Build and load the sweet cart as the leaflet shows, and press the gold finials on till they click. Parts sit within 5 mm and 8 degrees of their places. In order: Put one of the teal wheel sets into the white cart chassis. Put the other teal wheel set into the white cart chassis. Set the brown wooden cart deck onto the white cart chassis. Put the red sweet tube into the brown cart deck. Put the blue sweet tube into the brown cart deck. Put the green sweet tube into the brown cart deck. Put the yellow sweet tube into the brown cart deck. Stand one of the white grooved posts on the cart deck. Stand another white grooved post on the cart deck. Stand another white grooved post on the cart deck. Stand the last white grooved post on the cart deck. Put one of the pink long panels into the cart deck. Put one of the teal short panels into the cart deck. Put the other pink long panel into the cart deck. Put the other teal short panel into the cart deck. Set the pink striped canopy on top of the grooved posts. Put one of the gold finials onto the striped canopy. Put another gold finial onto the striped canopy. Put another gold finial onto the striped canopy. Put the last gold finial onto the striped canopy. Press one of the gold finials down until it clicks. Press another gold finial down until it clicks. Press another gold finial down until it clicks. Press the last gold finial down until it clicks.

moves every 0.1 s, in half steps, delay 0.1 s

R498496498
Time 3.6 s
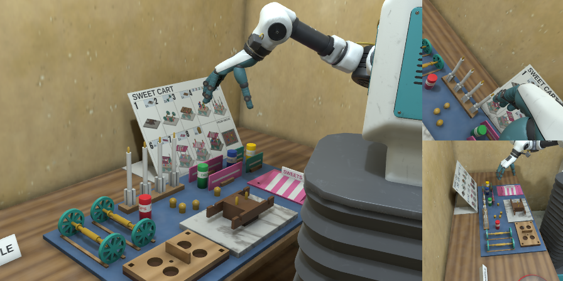C520 R512576533500600500406500535096t515488623i521606624m504606625r487607622l472604602e607553546

hold
Ri501500500r500489501l500498501
Ri502500500m501500500r500458494l502476507
Ri502500500m502500500r502437467l506446496
Rm502500500r503451448l507440468
Rl505463455
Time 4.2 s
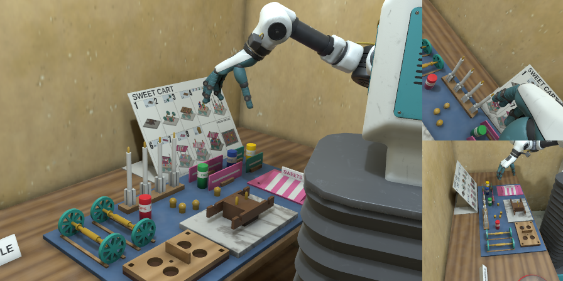C520 R512576533500600500406500535096t515488623i523605624m505606625r488561612l474575609e607553546

Rl501490466
Rl500500486
Rr500500498l500502495
Rr500501496l500501497 B500501505
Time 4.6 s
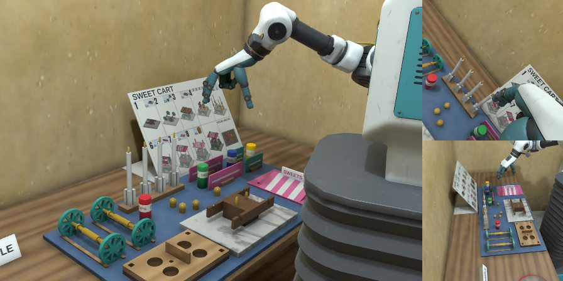C520 R512576533500600500406500535096t515488623i523606624m506606625r490539570l478538563e607553546

B501505518
R499498496r500500498 B502509536
Rr500500499 B503513552
B503516563
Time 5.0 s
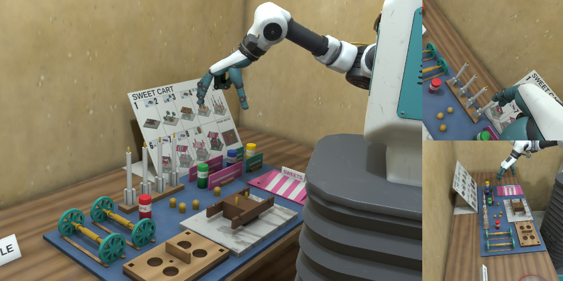C520 R507576528500600500405500530096t515488623i523606624m506606625r490540567l478539560e600553545

B504518569
B503518568
B503516562
B502513551
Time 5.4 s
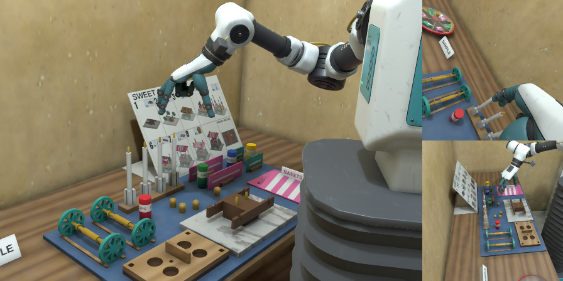C520 R485576505500600500401500512096t515488623i523606624m506606625r490540566l478539560e574553540

B502508535
B501504518
hold
hold
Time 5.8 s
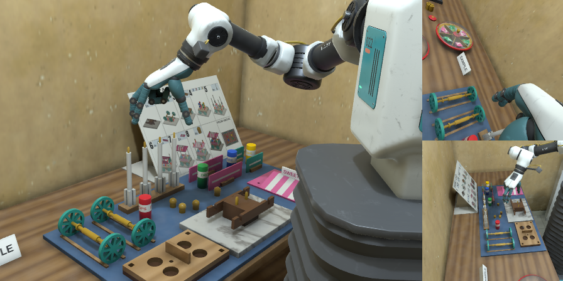C520 R475576490500600500400500501096t515488623i523606624m506606625r490540566l478539560e560552535

hold
hold
hold
hold
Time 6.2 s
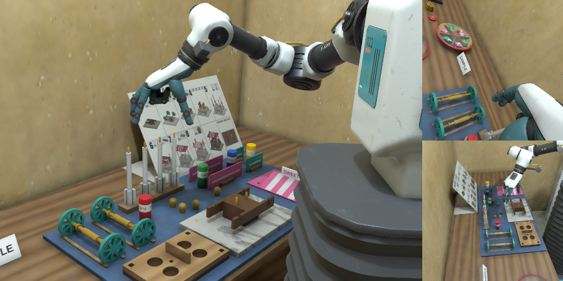C520 R475576491500600500400500501096t515488623i523606624m506606625r490540566l478539560e560553535

hold
hold
hold
R499498496
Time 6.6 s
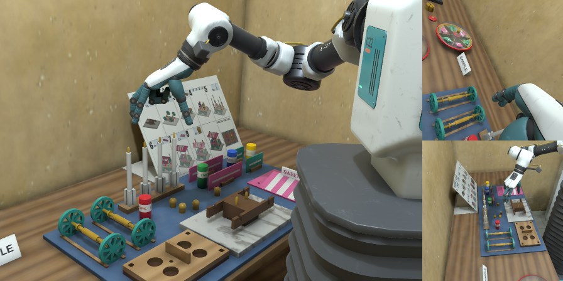C520 R475576490500600500400500501096t515488623i523606624m506606625r490540566l478539560e560553535

R498500489498500502500
R497502481492500501500
R498506475487498502500
R496508467481498503500
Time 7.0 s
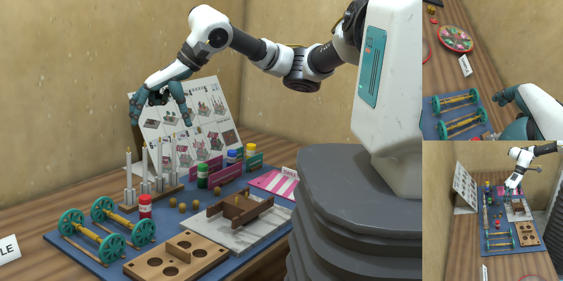C520 R475577488500600496400500501096t515488623i523606624m506606625r490540566l478539560e560554534

R495510458477498502500
R495512450471498503500
R494512442467500504500
R493512438463502503500
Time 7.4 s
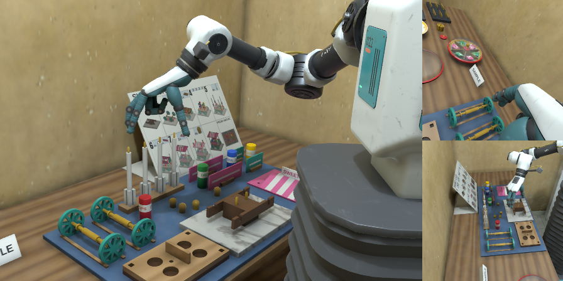C520 R474579480498598480400498499096t515488623i523606624m506606625r490540566l478539560e561558533

R494508432457502504500
R495504430451504503500
R495500430444508504500
R494494432440510503500
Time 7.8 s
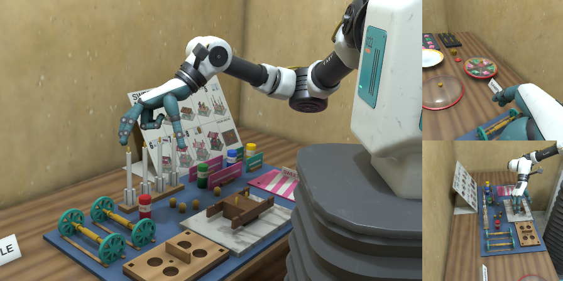C520 R473581466495587451400496502096t515488623i523606624m506606625r490540566l478539560e563565528

R494486434435514502500
R493476440429516499500
R493462448421520496500
R493442458410524494500
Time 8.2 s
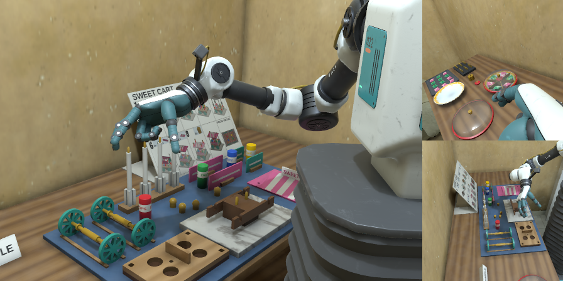C520 R471576452488557418401499514096t515488623i523606624m506606625r490540566l478539560e568575521

R496420475401526488500
R497404493393526482500
R497398514394522480500
R496400532392518478500
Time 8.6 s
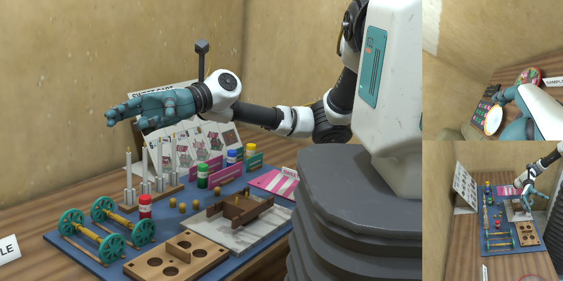C520 R470558449475496403405522524096t515488623i523606624m506606625r490540566l478539560e574582514

R495410550391514474500
R494424566387512471500
R489444579386512469500
R487466591384512467500
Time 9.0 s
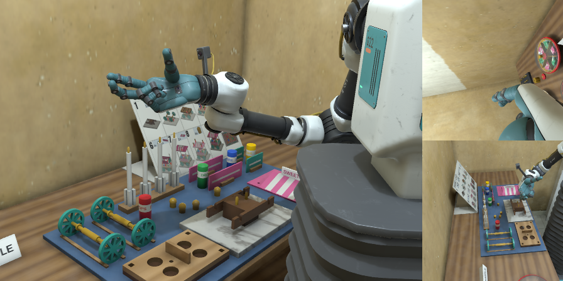C520 R468540461459438433414551505096t515488623i523606624m506606625r490540566l478539560e579586509

R487490595383512464500
R486518597381510462500
R485544595381510460500
R486568585386512459500
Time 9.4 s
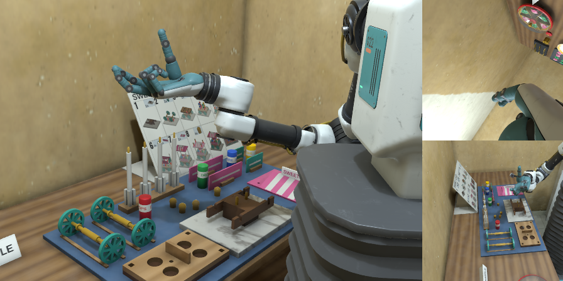C520 R465540483437422496428560464096t515488623i523606624m506606625r490540566l478539560e584589504

R489588571388514457500
R494606556388514457500
R498620534392514456500
R506628513397512453500
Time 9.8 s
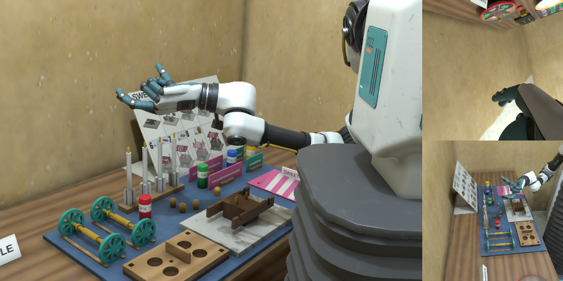C520 R463560500421463549439538431096t515488623i523606624m506606625r490540566l478539560e589592497

R514634488400512449500
R522630467406510448500
R532624445410508449500
R539612430414504448500
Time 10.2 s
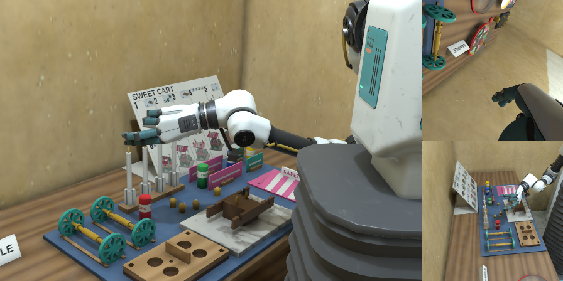C520 R466589498424528559440507420096t515488623i523606624m506606625r490540566l478539560e591594490

R546602415414504446500
R547584409419506444500
R542560416426510448500
R528534438439514454500
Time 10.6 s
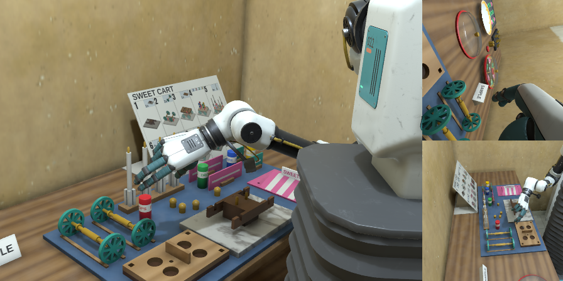C520 R476610480446579530435484425096t515488623i523606624m506606625r490540566l478539560e592596484

R512514466454518463500
R498500489467522470500
R487492502474524475500
R482488511481526480500
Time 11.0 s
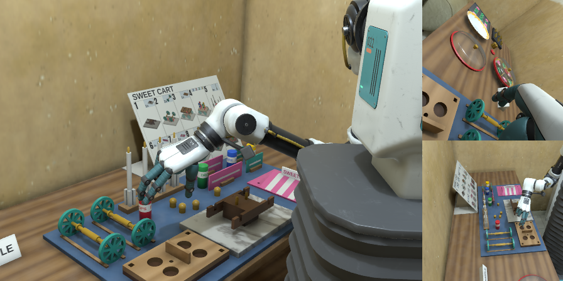C520 R480614474470595508422481440096t515488623i523606624m506606625r490540566l478539560e587597485

R481486515484526485500
R481484517488526488500
R481482517490524490500
R483482517491522492500
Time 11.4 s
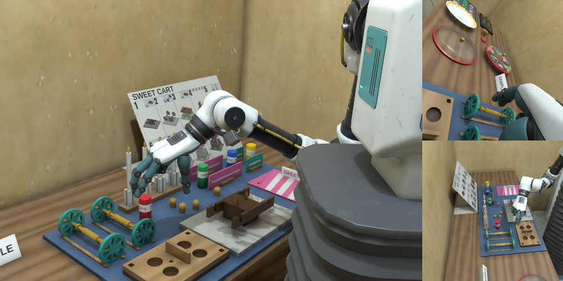C520 R476612476481598502411484457096t515488623i523606624m506606625r490540566l478539560e580597487

R485484516493518495500
R488488512495516495500
R488488508495514495500
R491488506496510497500
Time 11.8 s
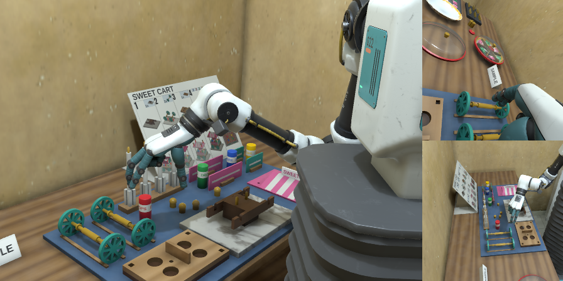C520 R474609480486599499406486469096t515488623i523606624m506606625r490540566l478539560e576596490

R493492505498508498500
R496494501
hold
R500498498500500500500
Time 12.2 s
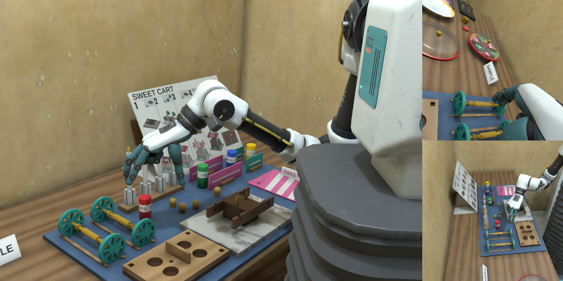C520 R473608481487599498404487474096t515488623i523606624m506606625r490540566l478539560e574596490

R500498498
hold
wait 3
R499496496
R499494496
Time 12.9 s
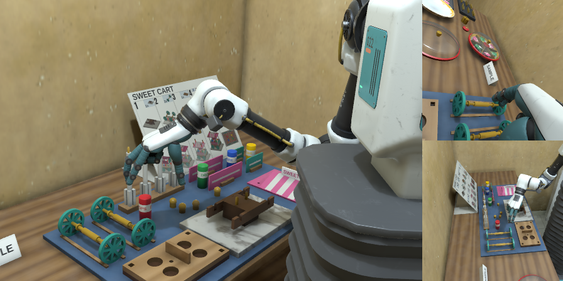C520 R473608481487599498404487474096t515488623i523606624m506606625r490540566l478539560e574596490

hold
hold
hold
R487512504504488489500t500510501i500486501m500489500
R472524509506478477500t500512501i500485501m500488500
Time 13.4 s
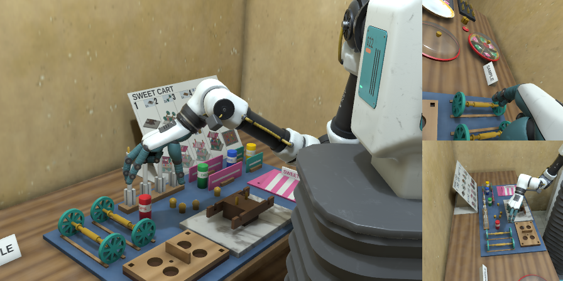C520 R472608481487599498404487474096t515488623i523606624m506606625r490540566l478539560e573596490

R463530514510472469500t500514501i500488500m500488500
R463530512512472470500t500512500i501489500m500488500
R463532512513470472500t500512500i501488500m500488500
R463532512515470472500t500512500i500488500m500488500
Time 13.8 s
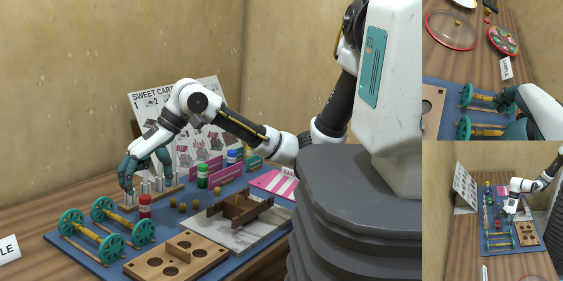C520 R467614483505600504409506458070t515504625i524588625m506591625r490540566l478539560e559595488

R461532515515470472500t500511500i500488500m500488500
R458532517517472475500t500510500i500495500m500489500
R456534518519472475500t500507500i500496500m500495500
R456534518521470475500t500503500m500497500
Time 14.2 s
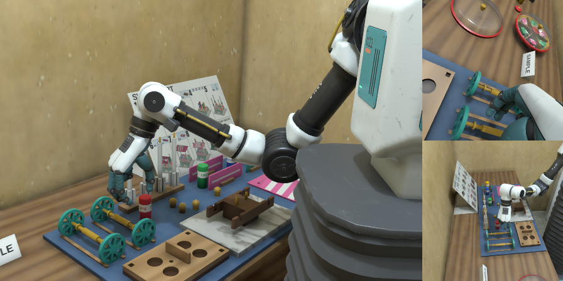C520 R460621487521596516423527442041t515518625i524573626m506575625r490540566l478539560e540591481

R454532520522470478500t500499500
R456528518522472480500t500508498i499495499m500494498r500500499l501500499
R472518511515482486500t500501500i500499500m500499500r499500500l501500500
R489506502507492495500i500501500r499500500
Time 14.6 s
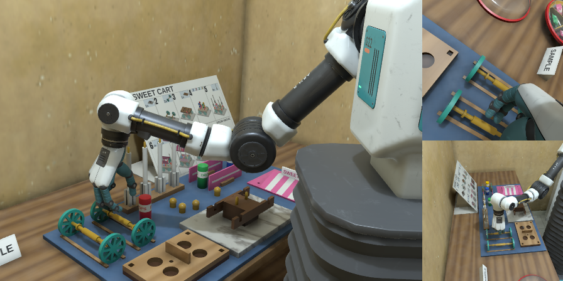C520 R451627492532588534441547434034t515522624i524570625m506571625r490540566l479539560e523581474

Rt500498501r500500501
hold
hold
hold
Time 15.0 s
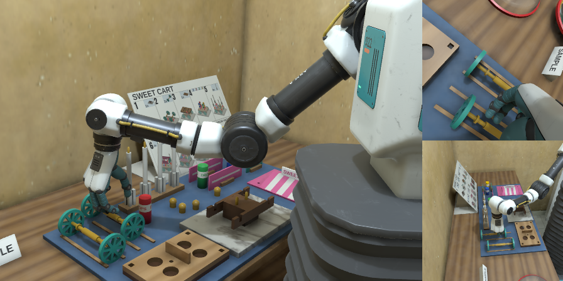C520 R450629493532587538445550433034t515522625i524571625m506571625r490540567l479539560e521579472

R490496510493500507500r500500499
R477494524485500514500
R470494533481500517500
R468494531481500517500
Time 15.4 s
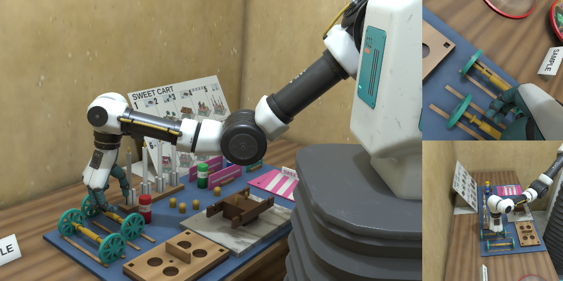C520 R447629495529589534443545431034t515523625i524571625m506571625r490540566l479539560e520578475

R480496519
R493494505
R501496496500500502500
hold
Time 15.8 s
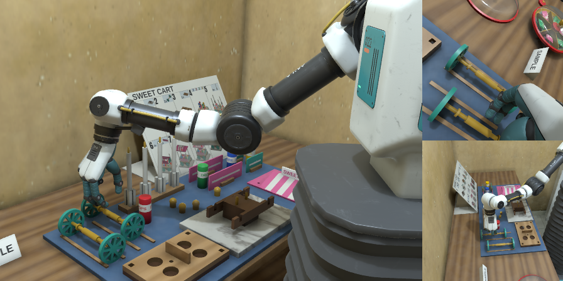C520 R442629499522594526440534428034t515523625i524571625m506571625r490540566l479539560e519575481

hold
R502528498
R503556496t500504500i500496500m500496500
R503564494t500505499i500498500m500498499l500500499
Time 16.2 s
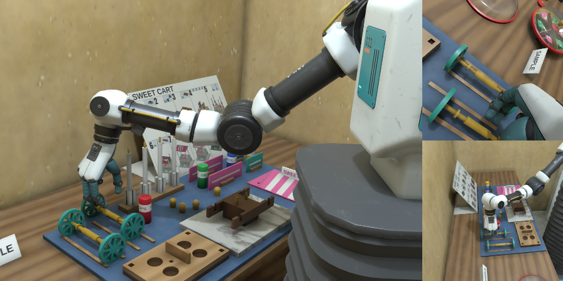C520 R442630499522594526440534428034t515523625i524571625m506571625r490540566l479539560e519575481

R501548496t500503500i500497500m500497500
R503526496t500504499m500498500
Rt500499500i501500500m500501500
R502496498t500499500i500499500m501500500
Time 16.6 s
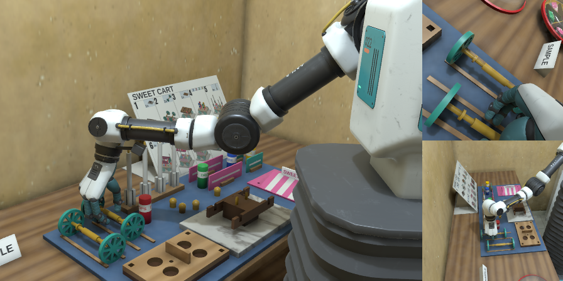C520 R442641498522594526440534428026t515527624i524568625m506568625r490540566l479539559e517575479

Rt500503500i500495500m500495500
Rm500495500
Rt500504500i500495500m500495500
Rt500503500i500495500m500495500
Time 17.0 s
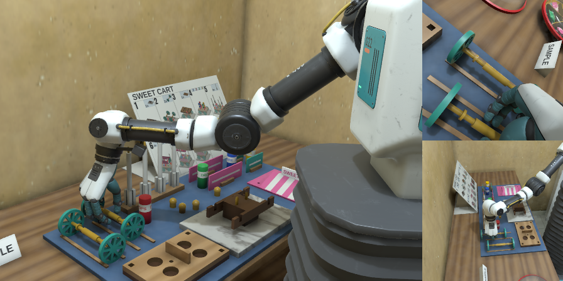C520 R442641498522594526440534428020t515529624i524564625m506564625r490540566l479539559e518575479

Rt500503500i500495500m500495500
Rt500503500i500495500m500495500
Rt500503500i500495500m500495500
Rt500501500i500499500m500499500
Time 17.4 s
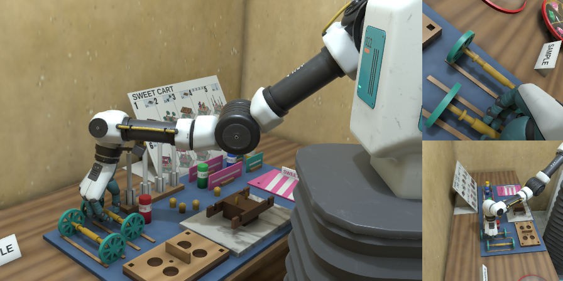C520 R442641498522594526440534428012t515532624i524559626m506559626r490540566l479539559e518575479

Rt500507498i499498498m500498498r500500499
Rt501512496i499496498m500496497r500500497l501500497
Rt501513496i499494498m499495497
Ri499493498m499494497r500500497
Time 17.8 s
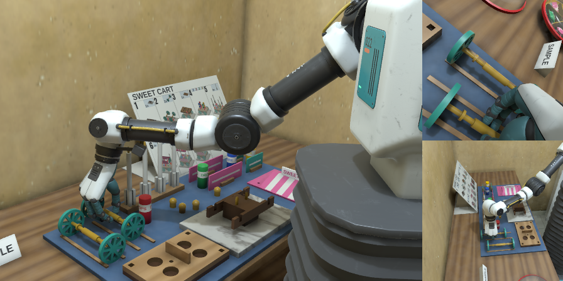C520 R442641498522594526440534428010t515533624i524558625m507558625r490540564l479539558e518575479

Rr500500497l501500498
Rl500500498
Rm500494498r500500497l500500498
Rl500500498
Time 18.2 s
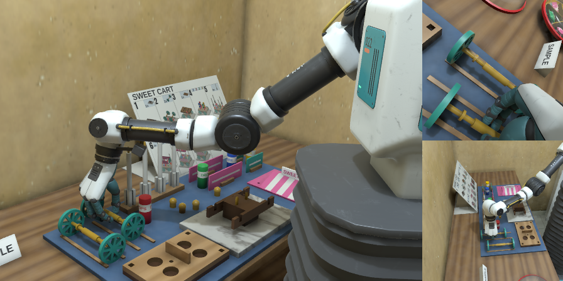C520 R442641498522594526440534428009t515534624i524557625m506558625r490540561l479539555e518575479

Rr500501497l500501498
hold
R504496499
Rr500501499l500501499
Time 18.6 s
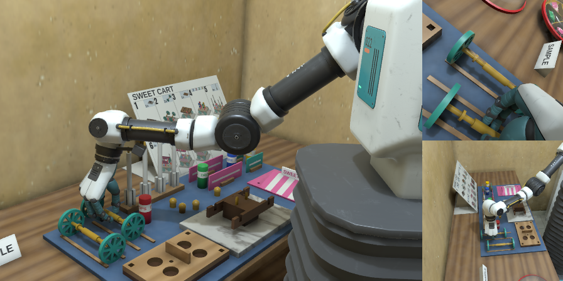C520 R442641498522594526440534428009t515533624i524557625m506558625r490540558l479540553e518575479

hold
hold
R502478498r499501499l500501499
R505460497
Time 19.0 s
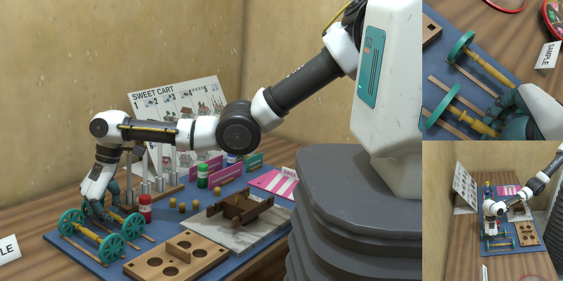C520 R443641498522594526440534428009t515533624i524557625m506558625r490541557l478541552e518575479

R519440495
R540432491
R565430492
R585436489
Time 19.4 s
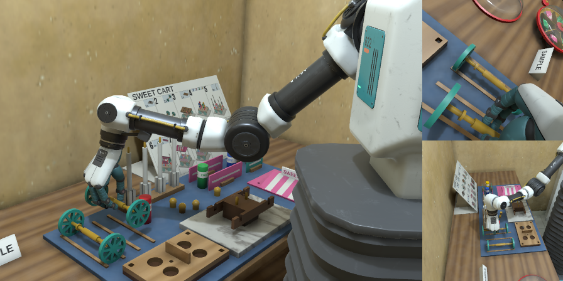C520 R447630497521594526440534428009t515533624i524557625m506558625r490542556l478542551e523579481

R603444491
R615452493
R622462498
R624472500
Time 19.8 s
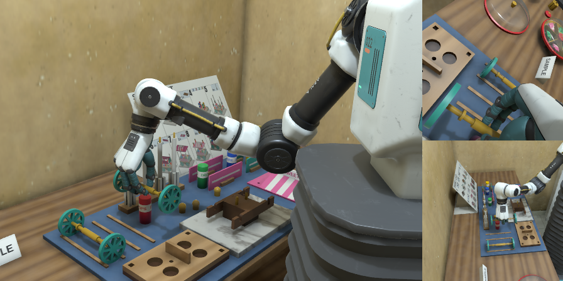C520 R467620496521594526439534428009t515533624i524557625m506558625r490542556l478542551e541588488

R628486501
R628498503498502498500
R626512503
R619524504
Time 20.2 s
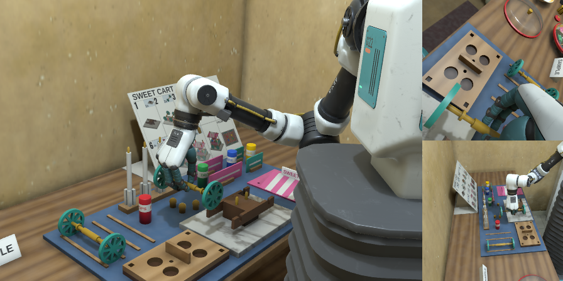C520 R492618497521594527439534428009t515533624i524557625m506558625r490542556l478542551e566587506

R605536503
R589542502
R557532500
R527516497
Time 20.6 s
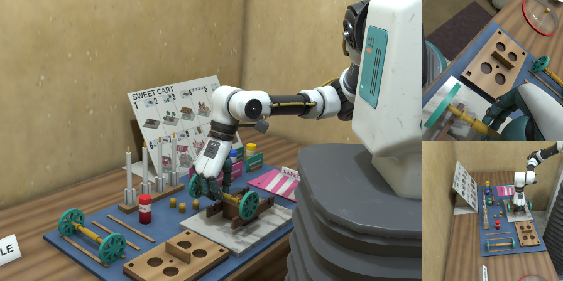C520 R512625498522594526439534428009t515534624i524557625m506558625r490542556l478542551e589568526

hold
R496500497
hold
R498500500
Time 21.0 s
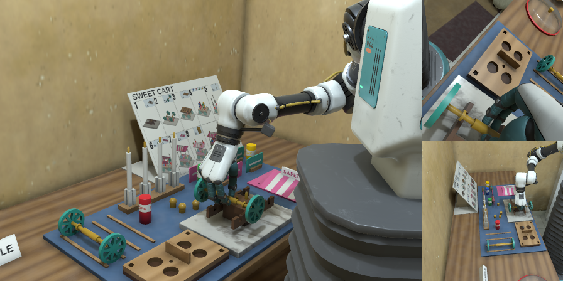C520 R514626498522594526439534428009t515534624i524557625m506558625r490542556l478542551e591564528

R498510498502500500500
R497520495502502500500
R495522493502502502500
R495516495502502502500
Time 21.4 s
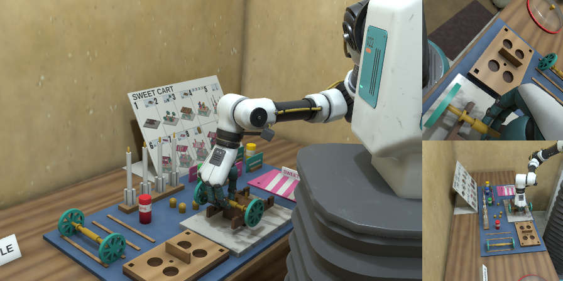C520 R514629498522594526438534429009t515534624i524557625m506558625r490542556l478542551e592569525

R496510497
R498506498t502512496r500501500
R498512498
R498520498
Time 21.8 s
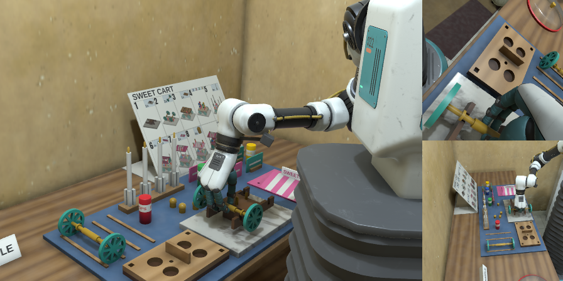C520 R513632498521594526438534429009t515534624i524557625m506558625r490542556l478542551e593573520

R498526498
R498522498
R498512498
R498504498
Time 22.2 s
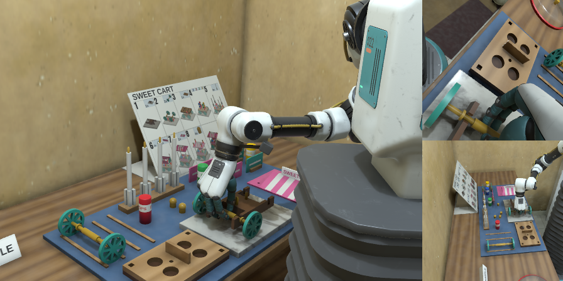C520 R513637498521594526438534429009t516534624i524558625m506558625r490543556l478542551e594578515

hold
hold
Rt501508498i499496499m500496498
Rt500502500i500499500m500499500
Rt500499500i500501500m500501500
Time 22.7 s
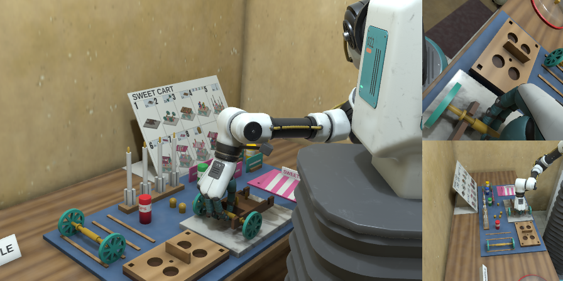C520 R513637498521594526438534429009t516533624i524558626m507558625r490543556l478542551e594579514

Rt500497500i500503500m500504500
Rt500495500i500507500m500507500
Rt500492500i500509500m500509500r500498504l500500503
Rt500496500m500506500r500499504l501498505
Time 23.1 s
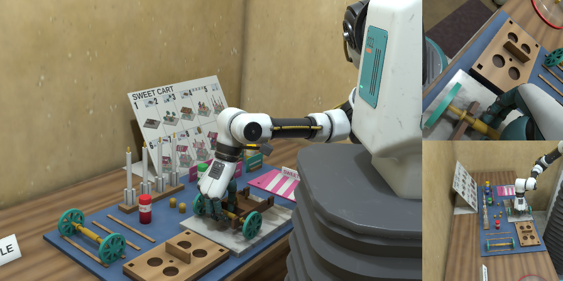C520 R513637498521594526438534429019t515529624i524563626m507563625r490543556l478542551e594579514

Rt500499500i500503500r500499507l500499503
R498492498r500499505l501498505
R498476498r500499505
R496458497500502500500r500500502
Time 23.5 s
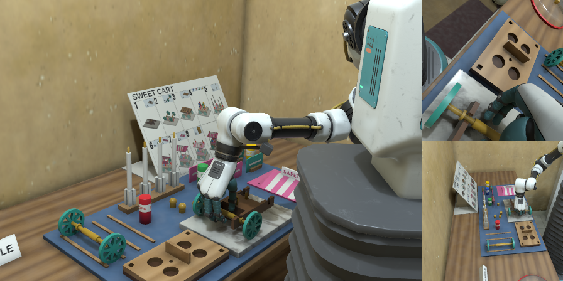C520 R513636498521594526438534429027t515526624i524567626m507568625r490541564l478539557e594579514

R489452496500510500500r500500501l500500502
R479458492500520500500t500496500i499504500m500504500
R468474488500532500500
R460486485498538498500
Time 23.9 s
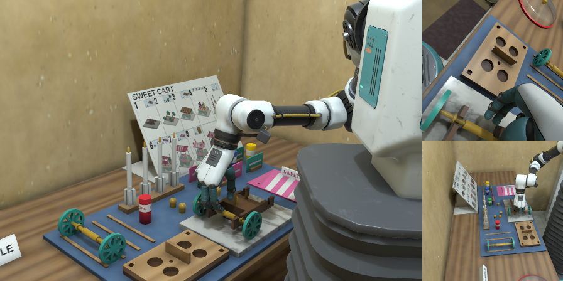C520 R511628497523594524432534435030t515524624i524570626m507570625r490540566l478539560e592574520

R456494484498542498500i500501500
R456494486498542498500
R457496488498542500500
R459496488498542500500
